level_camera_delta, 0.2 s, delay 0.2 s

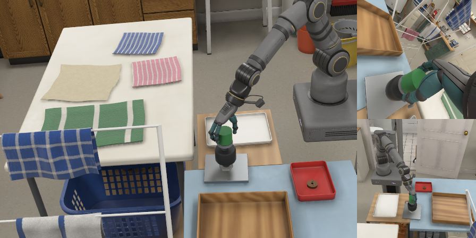R 52 1067 1337, 1 100 1, -86 1 -51, 59, tips 13 3 104, 17 75 105, 3 75 106. Base. Camera 1221, -6 59 80, 100 10 0

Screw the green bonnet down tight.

R497498499498396500499t500499500i500500500m500500500 B500500500
